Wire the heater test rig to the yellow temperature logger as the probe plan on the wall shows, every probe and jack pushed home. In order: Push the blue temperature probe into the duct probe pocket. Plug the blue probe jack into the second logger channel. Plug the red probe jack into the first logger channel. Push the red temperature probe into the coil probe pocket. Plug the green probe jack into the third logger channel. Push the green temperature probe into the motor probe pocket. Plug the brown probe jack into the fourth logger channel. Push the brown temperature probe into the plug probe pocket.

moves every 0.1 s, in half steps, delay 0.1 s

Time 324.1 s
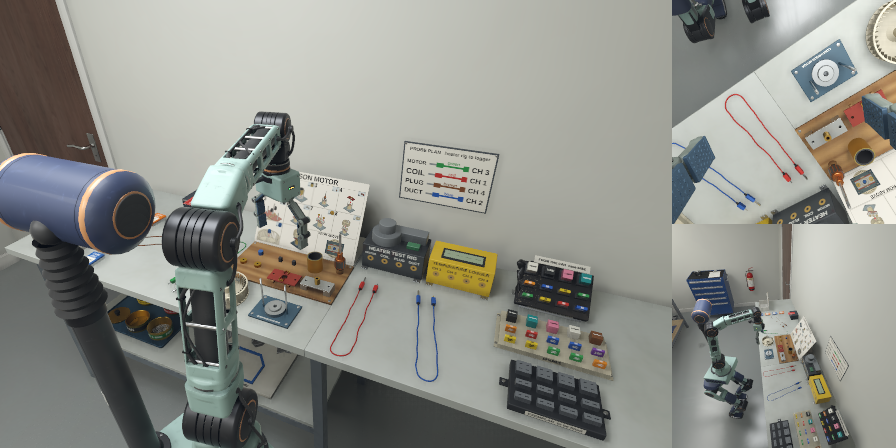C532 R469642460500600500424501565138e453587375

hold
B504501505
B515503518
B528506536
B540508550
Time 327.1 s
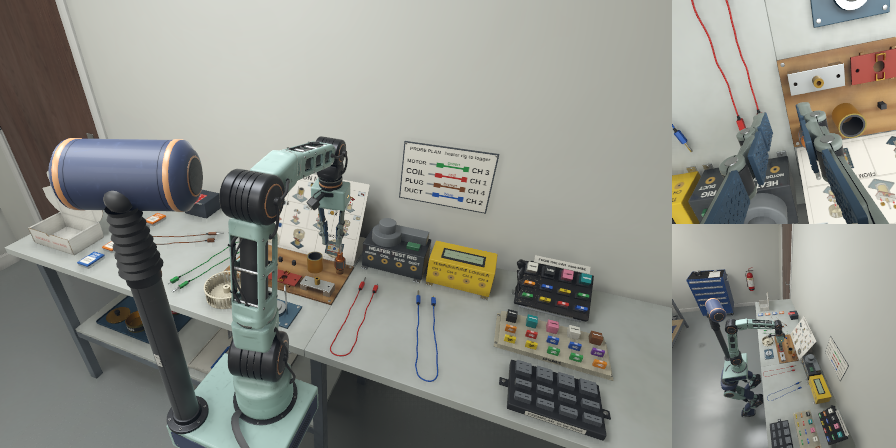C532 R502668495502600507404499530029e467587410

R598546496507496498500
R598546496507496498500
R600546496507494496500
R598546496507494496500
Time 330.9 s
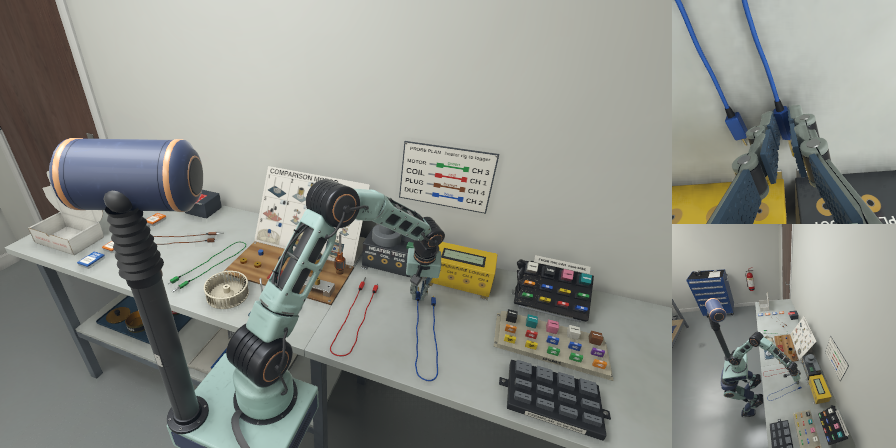C532 R568719496504598522401501517012e501607440

R483468551500528500500
R484494554500522500500
R489512545500514500500
R492514533
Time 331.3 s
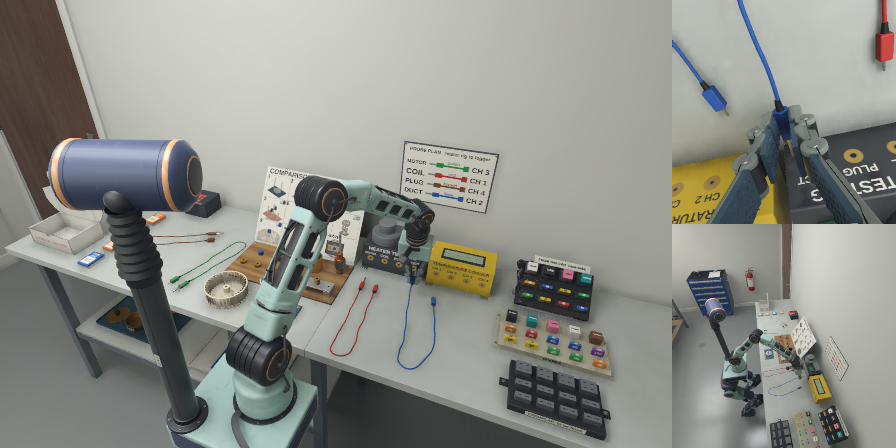C532 R564711506508598520406501535012e495607445

R498508518502500500500
hold
hold
hold
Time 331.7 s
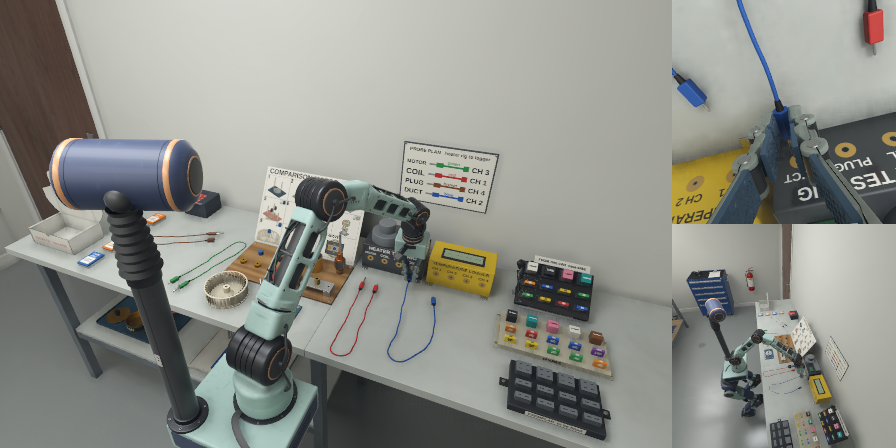C532 R564713511508598520407500537012e495609447

hold
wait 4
R500500506
R500502515
R501504519
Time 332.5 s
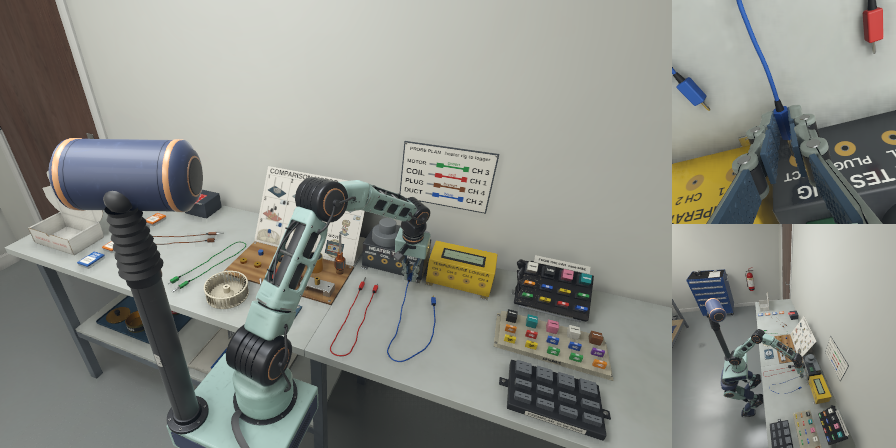C532 R564713512508598520407500537012e495609447

R504502517
R507500520
R510498525
R511500530
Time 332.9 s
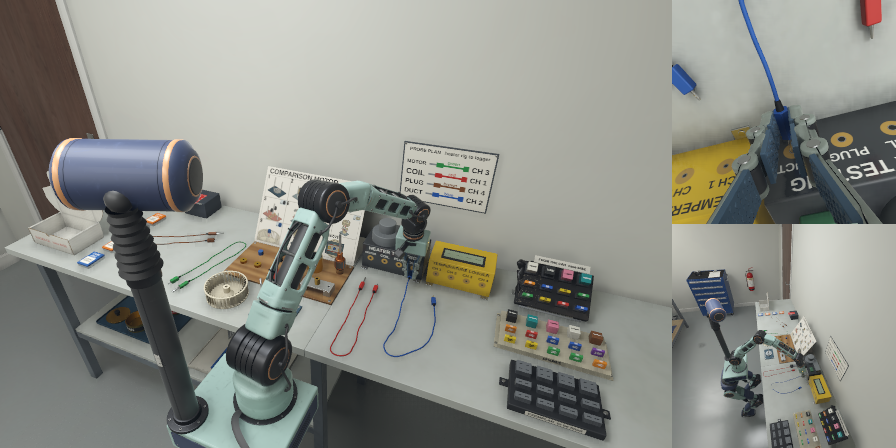C532 R565714516508598520407500537012e496611450

R513500530
R513500532
R514500536
R510500527502500499500
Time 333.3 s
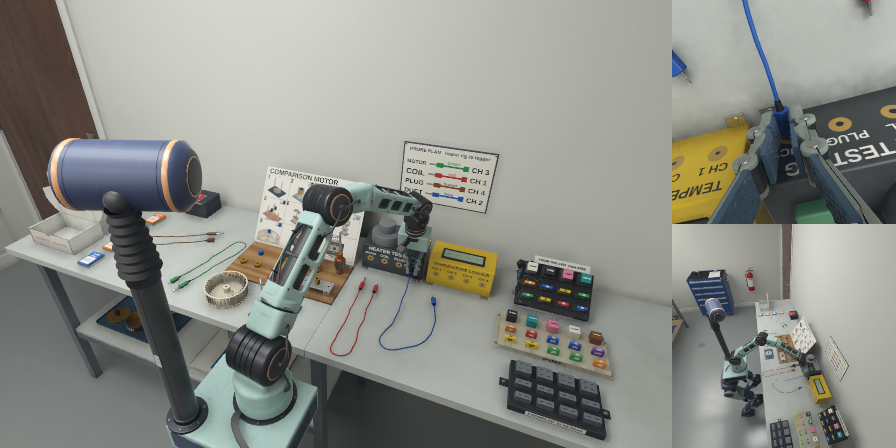C532 R567714520507598519407500537012e499616453

hold
hold
R505500514
R502500507
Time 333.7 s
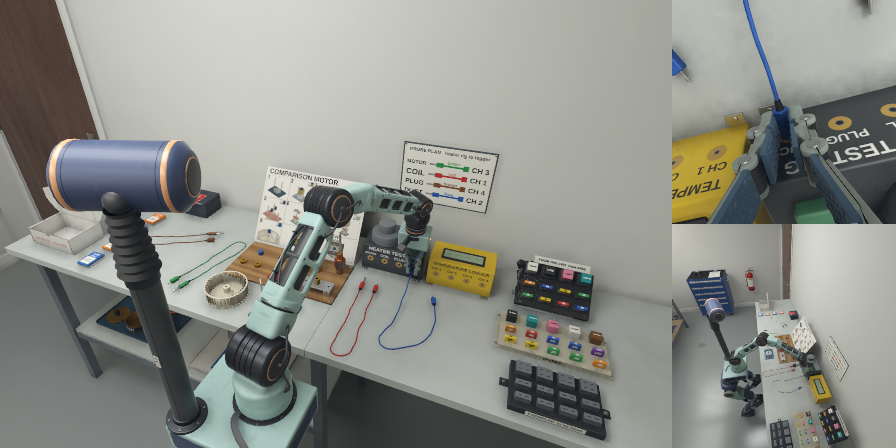C532 R567714520507598518407500537012e499617454

R500498500
R499498496
hold
hold
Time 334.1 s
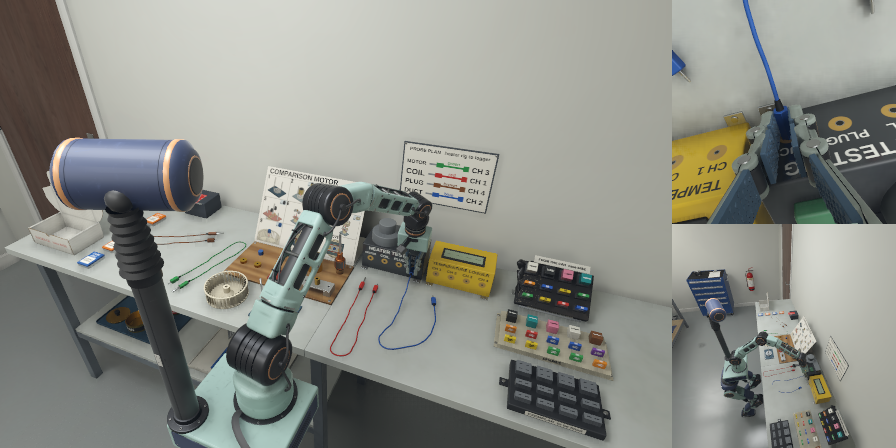C532 R567714520508598520407500537012e498615453

R499498498500500500517
hold
hold
hold
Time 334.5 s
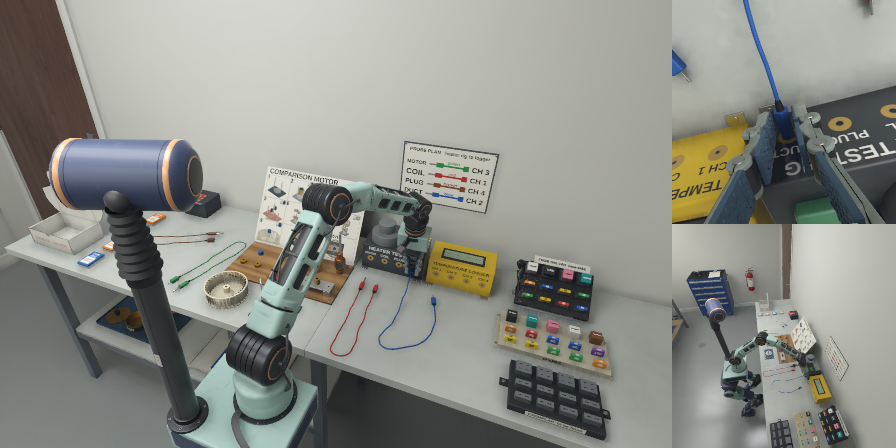C532 R567714520508598520407500537026e498615453

R500496498
R501476490
R504458476500498500500
R518456453500492500500
